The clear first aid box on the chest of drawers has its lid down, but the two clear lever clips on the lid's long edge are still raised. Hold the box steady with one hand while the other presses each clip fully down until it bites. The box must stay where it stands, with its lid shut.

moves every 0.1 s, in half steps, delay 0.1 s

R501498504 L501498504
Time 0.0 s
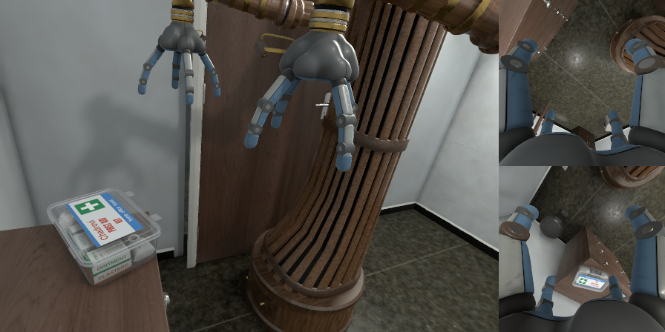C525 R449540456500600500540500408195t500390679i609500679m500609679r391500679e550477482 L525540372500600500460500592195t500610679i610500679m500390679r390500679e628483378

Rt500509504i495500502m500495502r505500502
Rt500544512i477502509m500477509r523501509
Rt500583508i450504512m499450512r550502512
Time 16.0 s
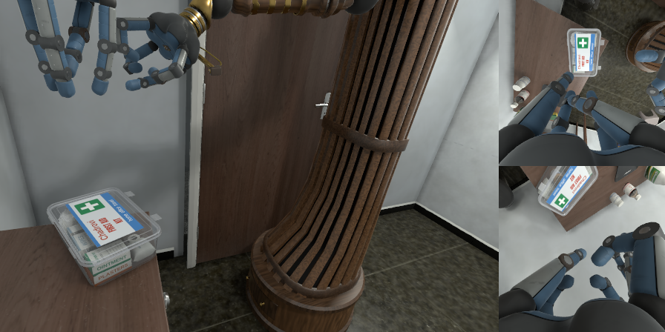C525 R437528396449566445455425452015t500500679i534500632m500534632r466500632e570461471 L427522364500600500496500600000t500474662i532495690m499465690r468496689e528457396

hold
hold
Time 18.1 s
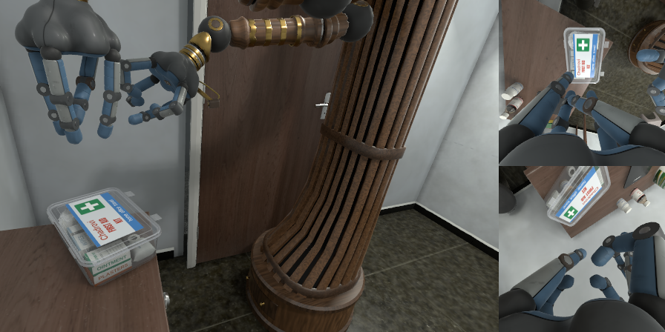C525 R437547396448566445455425452015t500500679i534500632m500534632r466500632e569480472 L427541364500600500496500600000t500474662i532495690m499465690r468496689e528474396

R503540503e489542497 L503538503e490532504
R503542503e489542500 L501542504e490532504
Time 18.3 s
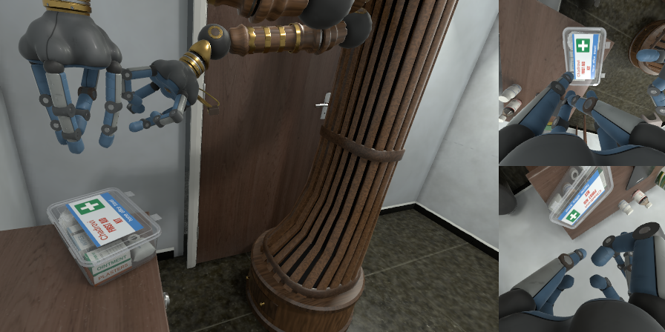C525 R437552396448566445455425452015t500500679i534500632m500534632r466500632e569484472 L428546364500600500496500600000t500474662i532495690m499465690r468496689e528479396

R501542504e487542499 L501540504e489532506
R501540504e487542499 L503540503e490532504
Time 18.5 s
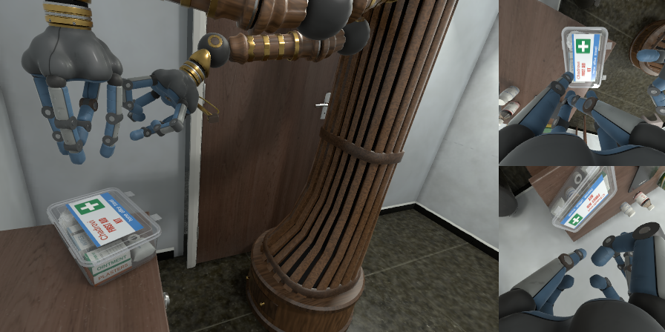C525 R437556396448566445455425452015t500500679i534500632m500534632r466500632e570489472 L427551364500600500496500600000t500474662i532495690m499465690r468496689e528484396

R501540504e487542499 L504540504e490532504
R501538501e487540499 L504538504e491532506
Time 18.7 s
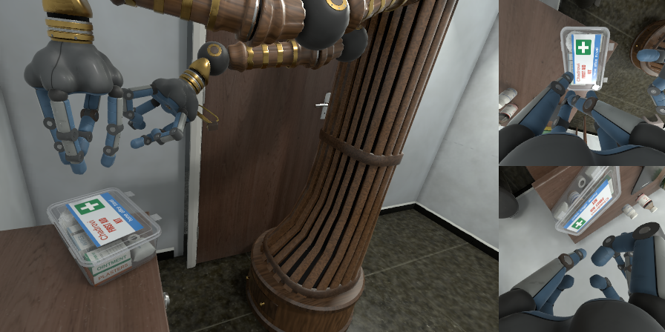C525 R437561396448566445455425452015t500500679i534500632m500534632r466500632e570494472 L427555364500600500496500600000t500474662i532495690m499465690r468496689e528488396

R500538503e489538497 L501536504e490530504
R501538504e489540497 L501536504e490530504
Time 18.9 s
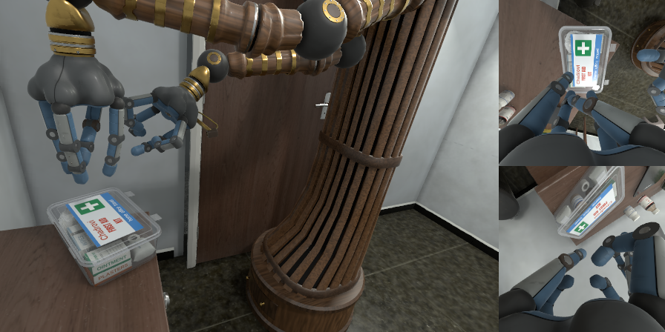C525 R437566396448566445455425452015t500500679i534500632m500534632r466500632e569498472 L428560364500600500496500600000t500474662i532495690m499465690r468496689e528493396

R501540504e490542499 L503538503e490532504
R503540503e490542499 L503540503e491534506
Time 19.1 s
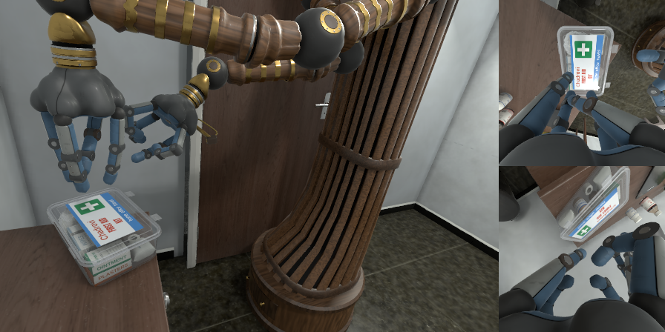C525 R437570396448566445455425452015t500500679i534500632m500534632r466500632e569503472 L427564364500600500496500600000t500474662i532495690m499465690r468496689e528497396

R503540503e490540499 L503540503e490534504
R500534503e490538496 L501534504e492532503
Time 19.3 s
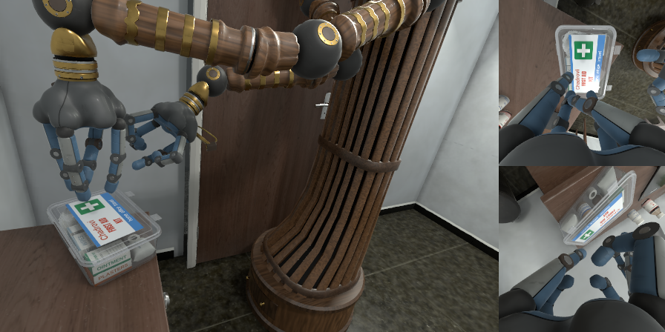C525 R437575396448566445455425452015t500500679i534500632m500534632r466500632e569508472 L427569364500600500496500600000t500474662i532495690m499465690r468496689e527502396

R500524503e490530496 L503522503e493526501
R501512504e490518496 L503512503e493512501
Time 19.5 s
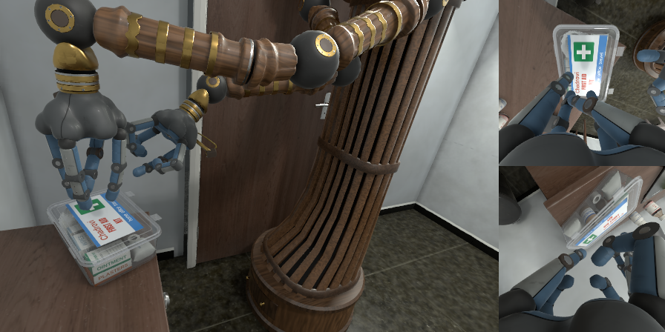C525 R437579396448566445455425452015t500500679i534500632m500534632r466500632e570512472 L427573364500600500496500600000t500474662i532495690m499465690r468496689e527507396

R503502503 Lt500498498
hold
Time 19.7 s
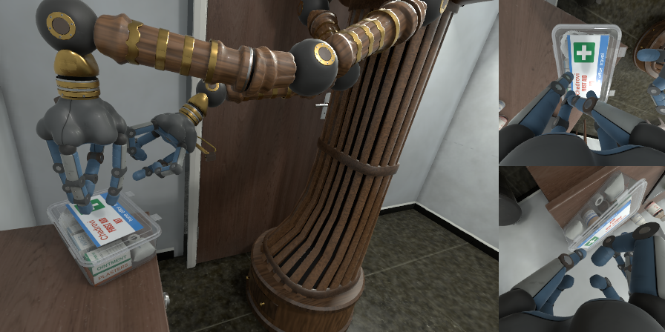C525 R437581396448566445455425452015t500500679i534500632m500534632r466500632e570514472 L427575364500600500496500600000t500474662i532495690m499465690r468496689e528510396

hold
Lt500499499
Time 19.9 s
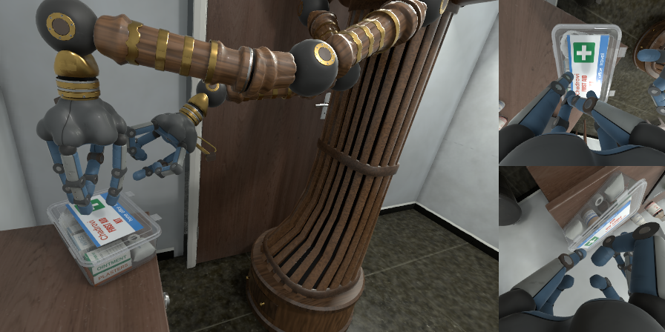C525 R437581396448566445455425452015t500500679i534500632m500534632r466500632e570514472 L427575364500600500496500600000t500474662i532495690m499465690r468496689e528509396

hold
R501500501 L503502503
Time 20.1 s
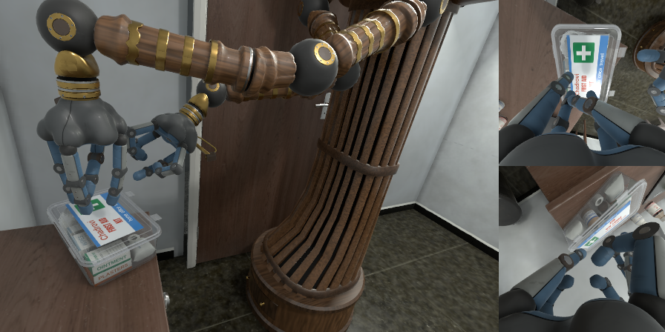C525 R437581396448566445455425452015t500500679i534500632m500534632r466500632e570514472 L427575364500600500496500600000t500474662i532495690m499465690r468496689e528509396

R500504500 L503516503
R499510499 L503530503
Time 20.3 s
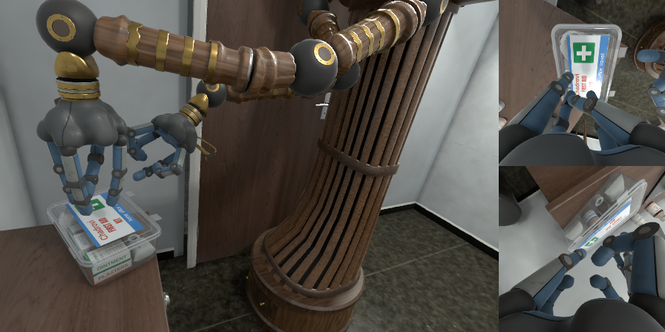C525 R437581396448566445455425452015t500500679i534500632m500534632r466500632e570514472 L427576364500600500496500600000t500474662i532495690m499465690r468496689e528509396

R496512499 L501536501500502500500
R497512497 L501534501
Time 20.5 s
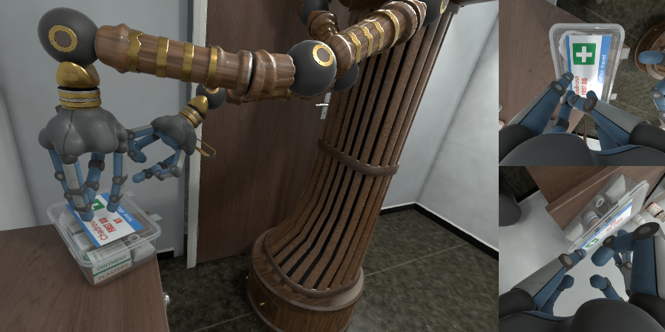C525 R436583396448566445455425452015t500500679i534500632m500534632r466500632e569515472 L427580364500600500496500600000t500474662i532495690m499465690r468496689e527510397

R499512499 L503530503
R499512499 L506526506t500498499
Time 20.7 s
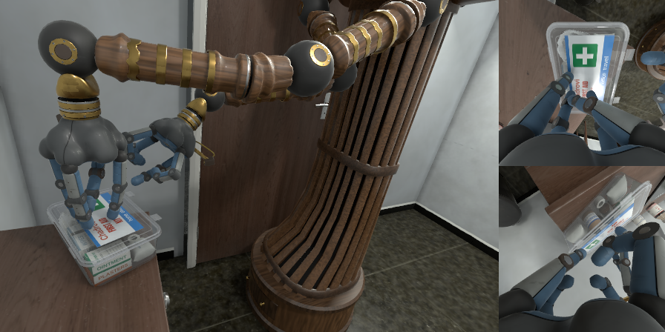C525 R436584395448566445455425452015t500500679i534500632m500534632r466500632e568515472 L427584363500600500497500600000t500474662i532495690m499465690r468496689e526510398

R499512499 L510526510i499499499
R499516496499498499500 L513534513t500499499
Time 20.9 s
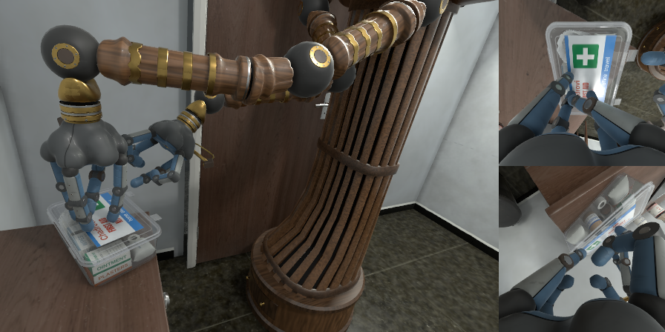C525 R436585395448566445455425452015t500500679i534500632m500534632r466500632e567516472 L427585363499600499497501600000t500474662i532495690m499465690r468496689e527511398

R497526497 L511536511t500497497i500500499m500503499r500501500
R496532499 Lm499505499
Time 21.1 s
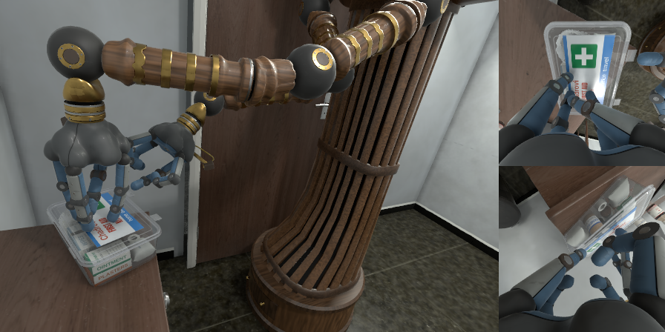C525 R436587394449566444455424452015t500500679i534500632m500534632r466500632e566517473 L428585364499600498497502600000t500474662i531494689m501464690r470495689e527512398

R494530497e483506503 Lt500499499m498506498
R494524497 Lt500499499i499501500m497507498
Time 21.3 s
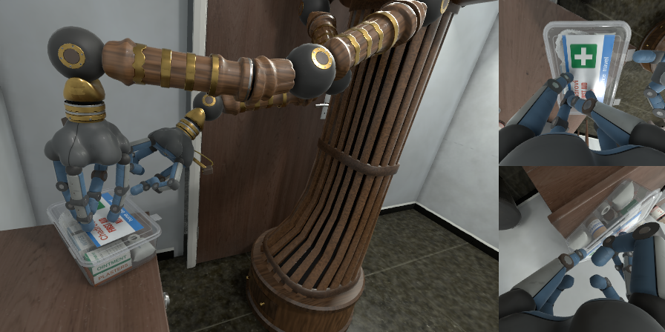C525 R435591394449566444455425452015t500500679i534500632m500534632r466500632e564519473 L428585364500600497497503600000t500473661i531494689m501464690r470495689e527512399

R493516493 Li498501500r499503501
R489510491 Lt500499499m498506499
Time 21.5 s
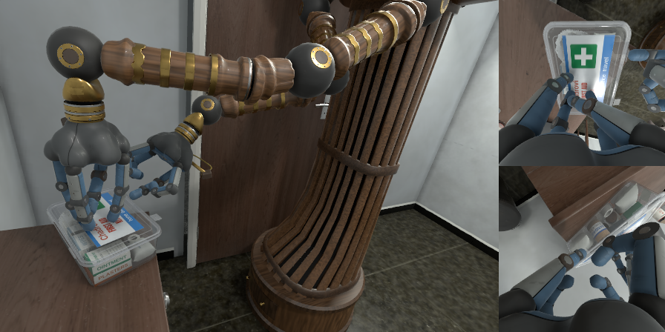C525 R435593393449566444455425452015t500500679i534500632m500534632r466500632e563519474 L428585364500600498497502600000t500474662i531494689m499466690r470494689e527512399

R484502487 Li499502500m499507498r498504501
R486500486 Lt500499499i500502501r495505501
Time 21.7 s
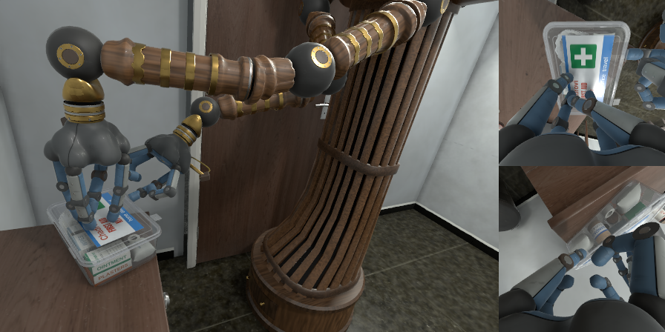C525 R434594392449566444455425452014t500500679i534500632m500534632r466500632e561519474 L428585364500600498497502600000t500474662i531493689m499467690r471494689e527511399

Lt500496497i501503501
R496498496 Lm500501500r494506502
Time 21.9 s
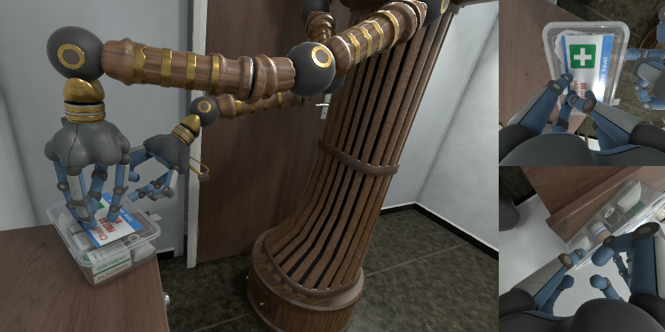C525 R433594392449566444455425452016t500499679i534500632m500534632r466500632e559519473 L428585364499600499497501600000t500474662i531492690m499468689r471494689e527511399

R508496506 Lt500499499i503504501m500499500r493507502
R527490510t500502499 L508534509t500500499i503504501m500498500r492507502
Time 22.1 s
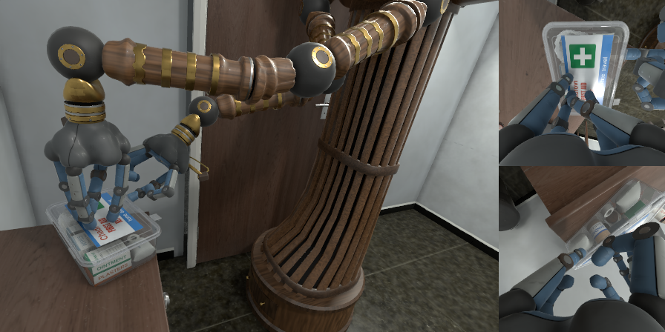C525 R433594392449566444455425452016t500498680i534500632m500534632r466500632e559519473 L428585364499600499497501600000t500473661i531493690m499467689r472494689e527512398

R550476496 Li503504501m500501499r493507502
R565464475e555470487 Li504504501r492507502
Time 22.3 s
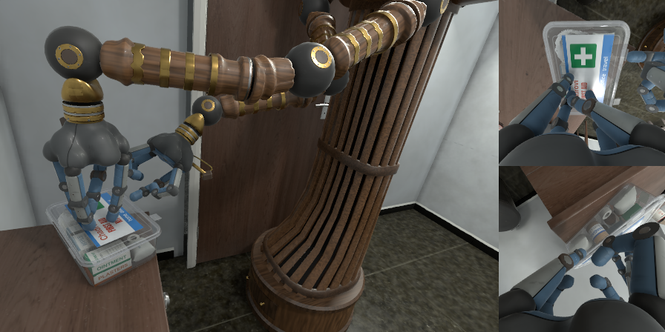C525 R437593392449566444455425452015t500500679i534500632m500534632r466500632e563519474 L428585364500600499497501600000t500473661i530494690m499466689r471495689e527511398

R569462454e550456482 Lt500501500i503504500r491507502
R569468439e538454482 L508534509t500499499i503504500m500503500r491507502
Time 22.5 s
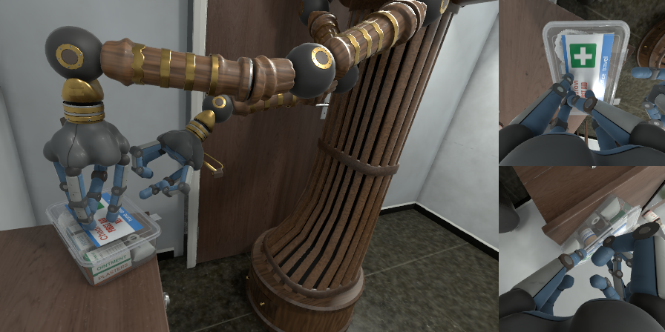C525 R444588389449565444455424452014t500500679i534500632m500534632r466500632e569517473 L428585364499600499497501600000t500474661i531494690m499466689r472495689e527512398

R562480435e523456483 Li505504500m500502500
R550492442e509464486 Lt500498498i503504500m500503500r490508502
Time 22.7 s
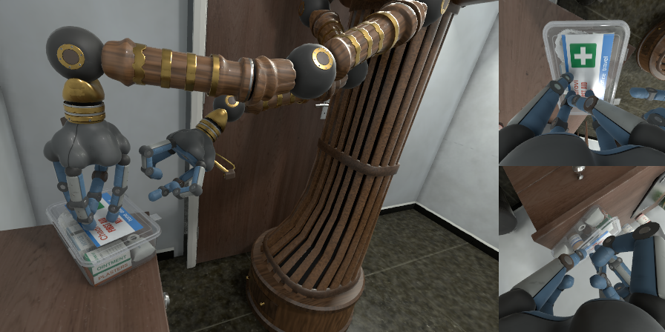C525 R452586382449565444455424452014t500500679i534500632m500534632r466500632e574512471 L428585364499600499497501600000t500474661i532494689m499467689r472496689e527512398

R528506460 Lt500498499m500501500
R511518480 Lt500498498i500504500m500502500r489508502
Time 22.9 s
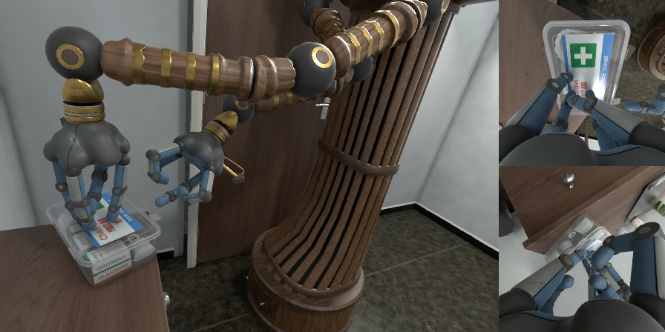C525 R457585376449566444455424452014t500500679i534500632m500534632r466500632e576508470 L428585364499600499497501600000t500474661i532494689m499467689r472496689e527511398

R501524493500500500500 L507534513i502504501r488508502
R500528497 Lt500501500r486508502
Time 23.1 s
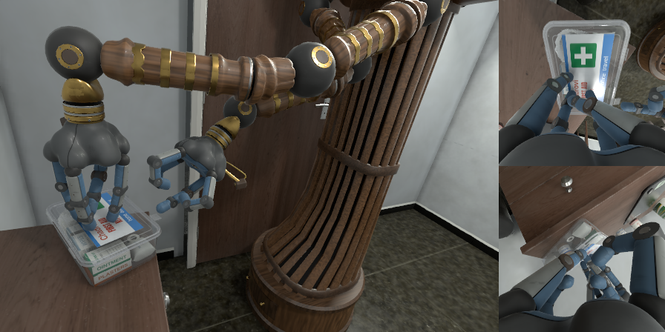C525 R457588374449566444455425452014t500500679i534500632m500534632r466500632e575508469 L428585364499600499497501600000t500474661i532495689m499467689r472496689e527511398

R499528499 L508534511t500499499i502504501r486508503
R497524497t500499501 Lt500498498i501505500r489508502
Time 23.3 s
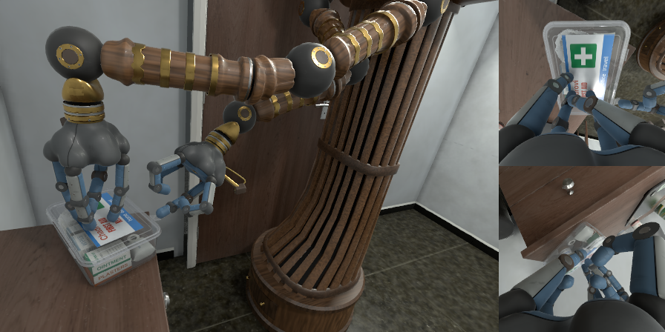C525 R457591373449566445455425452014t500501678i534500632m500534632r466500632e574509470 L428585364499600498497502600000t500475662i531494689m498467690r470497689e527511399

R490516496 Lm501503500r487507503
R487508490 Li501505500r489506502
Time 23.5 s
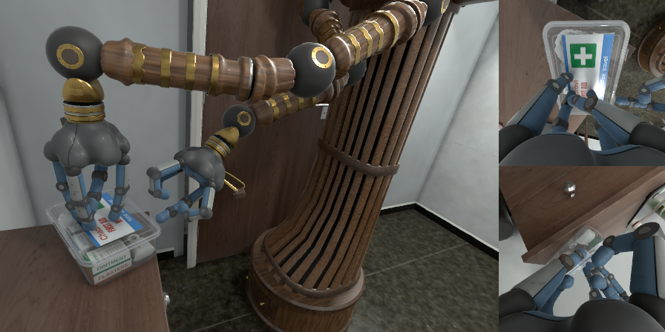C525 R457593373449566444455424452014t500500679i534500632m500534632r466500632e572511470 L428585364500600499497501600000t500474661i532494689m499467690r469499689e527511399

R486504489 Li499504500r490504502
R487500487t500502498 Lt500498498i499501500
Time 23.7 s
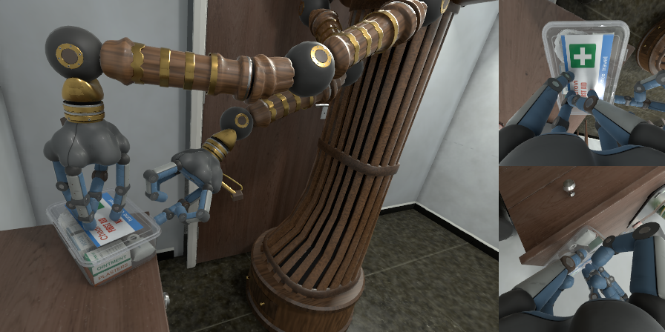C525 R456594372449566445455425452014t500500679i534500632m500534632r466500632e570511470 L428585364500600498497502600000t500475662i532497689m499466690r468499689e526511399

R487500490 Li498501500r492502502
Rt500501499 Li499501500m500503499r490502502
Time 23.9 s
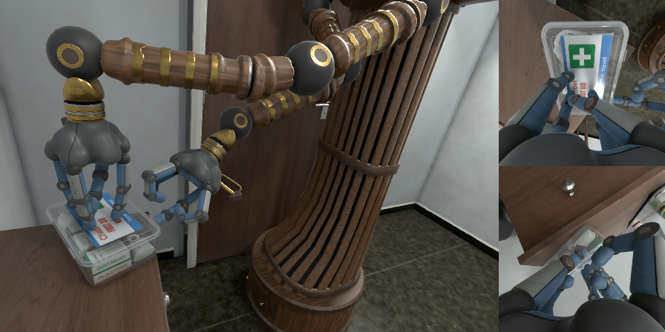C525 R455594371449566445455425452015t500499679i534500632m500534632r466500632e568510470 L428585364500600498497502600000t500475662i532497689m500465690r467500689e526511399

Rt500501499 Li499500500r492501502
Li500500501m499505498r492499502
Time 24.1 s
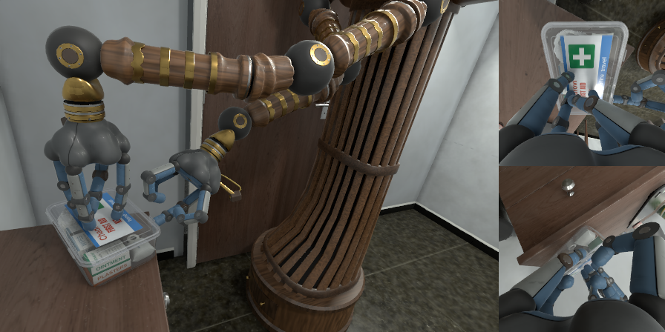C525 R455594371449566445455425452015t500499679i534500632m500534632r466500632e568510470 L428585364500600498497502600000t500474661i531497689m500465690r467501690e526511399

R496500501 L508532506i500499501m499506498r492498502
R507500516e517504503 L508526506i502499501m499507498r492498502
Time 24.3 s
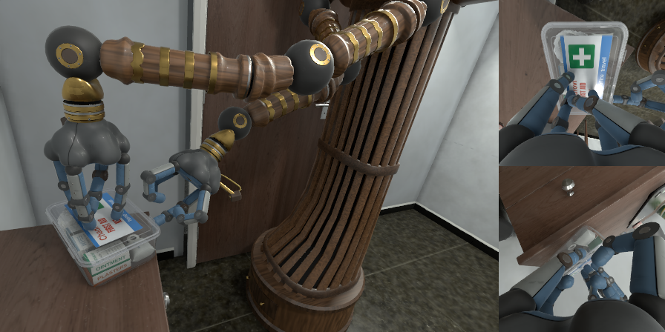C525 R455594371449566444455425452016t500499679i534500632m500534632r466500632e568510470 L428585365500600499497501600000t500474661i530496690m499466690r467500690e526511399

R524496538t500502499e548510509 L508512506i506499501m500502499r492497502
R539486565t500501500 L511486506i504499501m500499500r491497502
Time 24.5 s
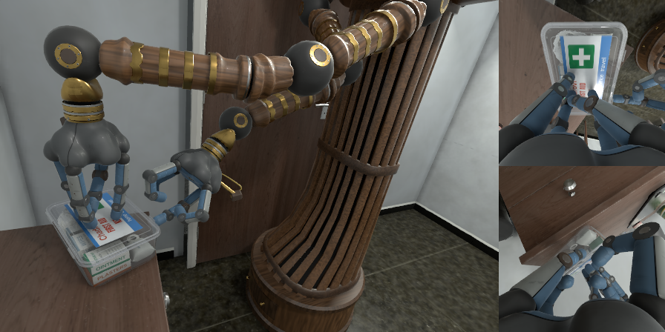C525 R456594373449566444455425452015t500500678i534500632m500534632r466500632e570511470 L428585365501600500497500600000t500474661i530496690m499468689r468500690e526511399

R545472588 L516456507m500498500r493496501
R541460598 L521420513i505499501m500497501r500498500
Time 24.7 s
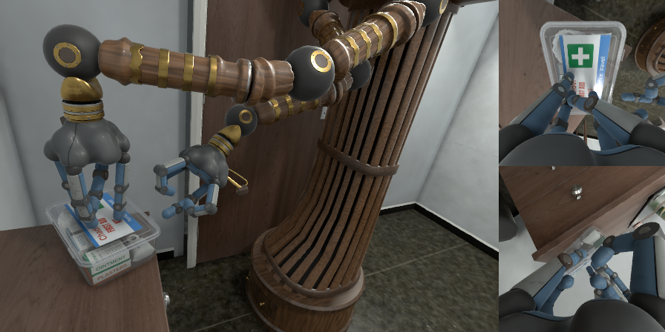C525 R460593380449566444455425452014t500500678i534500632m500534632r466500632e578513472 L429583365501600500497500600000t500474661i532496690m499466689r461497691e528512398

R531456599e566516530 L531406520m500497501r506499498
R519456599e552510524 L541412527m500497501r504500499e531506475
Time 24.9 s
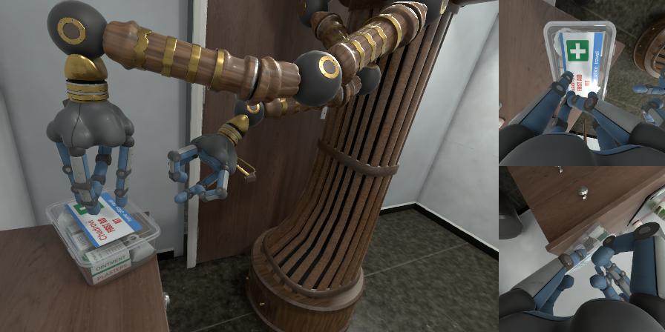C525 R464588391449565444456424452014t500500678i534500632m500534632r466500632e589517477 L431573366500600500496500600000t500473660i534495691m499464690r464496691e531514395

R511456596t500499500e542508523 L552422530m500501500r503500499
R507456589e532506518 L565438534t500497498m500505499r502500499
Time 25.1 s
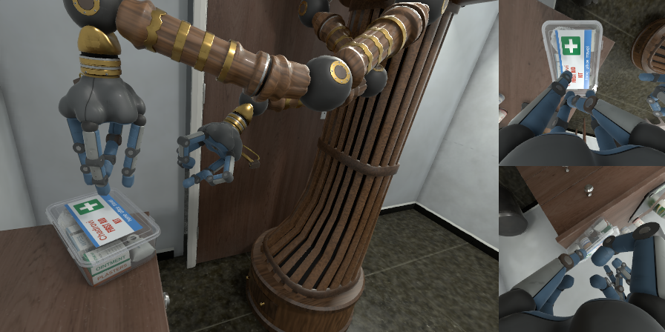C525 R466583401449565444456424452014t500501678i534500632m500534632r466500632e596518480 L436564369499600499497501600000t500473660i535495691m499462690r471496689e535516393

R503456579e524504513 L566456536r502500499e541530485
R500466559e513502507 L552474530t500499500m500502500r493500501e531518483
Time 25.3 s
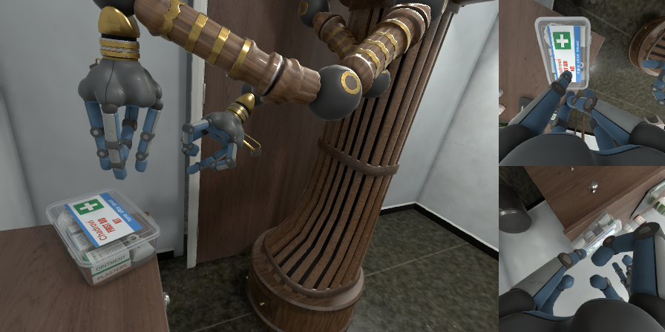C525 R467578410449565444456424452015t500500678i534500632m500534632r466500632e600519483 L443558372499600499497501600000t500472660i536495691m499464690r476496688e540520390

R500480537e504500501 L532486521t500499499m500502500e521500482
R501492518e499498499 L514496511t500499499r489500502e507492487
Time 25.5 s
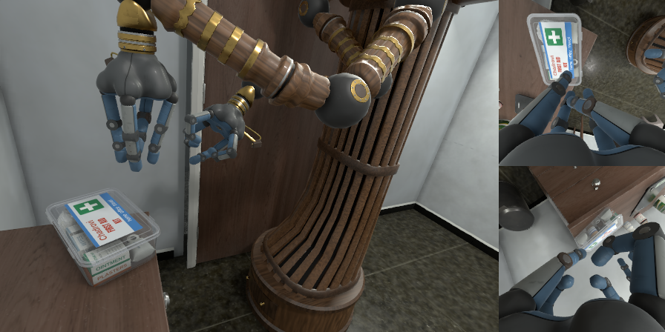C525 R467575416449565444456424452015t500500678i534500632m500534632r466500632e603519484 L448556375499600499497501600000t500472660i536495691m499463690r478496688e545523389

Lt500499499m500504499
Lt500501501m500505499
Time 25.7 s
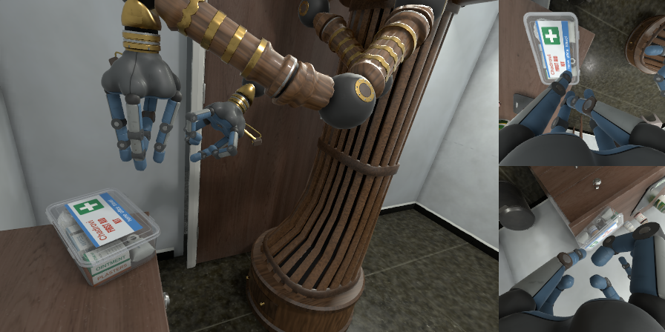C525 R467574417449565444455424452015t500500678i534500632m500534632r466500632e603519484 L449556376499600500497500600000t500472660i536495691m499463691r476496688e546523387

hold
Lt500499499
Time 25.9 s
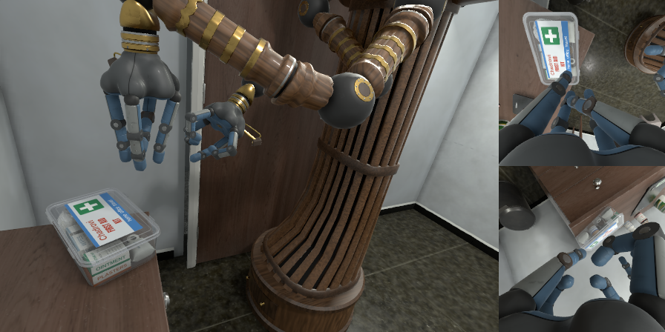C525 R467575417449566444455425452015t500500678i534500632m500534632r466500632e603519484 L449556376500600500497500600000t500473661i536495691m499464690r476496688e546522387

L503498503t500499499m500503499
R500498503
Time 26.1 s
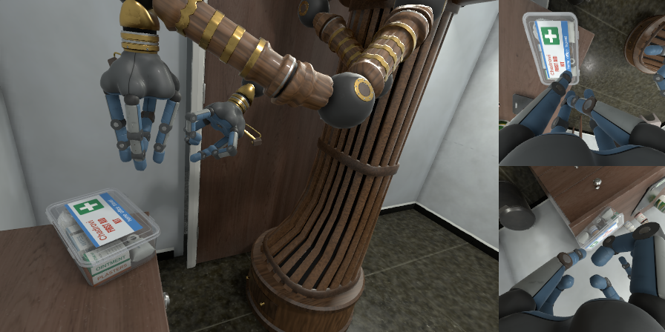C525 R467575417449566444455425452015t500500678i534500632m500534632r466500632e603519484 L449556376500600500497500600000t500473661i536495691m499464690r476496688e546522387

hold
Lm500502500
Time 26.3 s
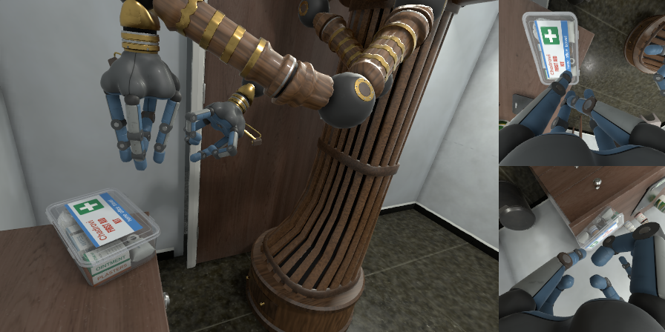C525 R466574417449566444455425452015t500500678i534500632m500534632r466500632e603519484 L449556376500600500497500600000t500473660i536495691m499465690r476496688e546522387

hold
Lm500502500
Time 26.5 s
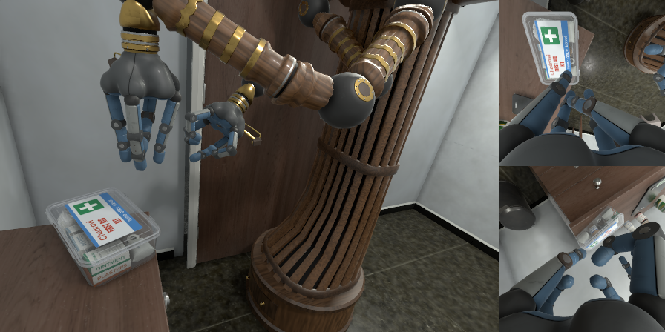C525 R466575417449566444455425452015t500500678i534500632m500534632r466500632e603519484 L449556375500600500497500600000t500473660i536495691m499464690r476496688e546522387

Lm500504499
hold
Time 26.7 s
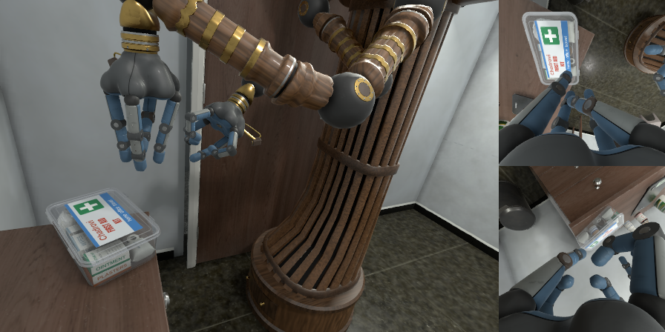C525 R466574417449566444455425452015t500500678i534500632m500534632r466500632e603519484 L449556376500600500497500600000t500473661i536495691m499463691r476496688e546522387

hold
Lm500503499
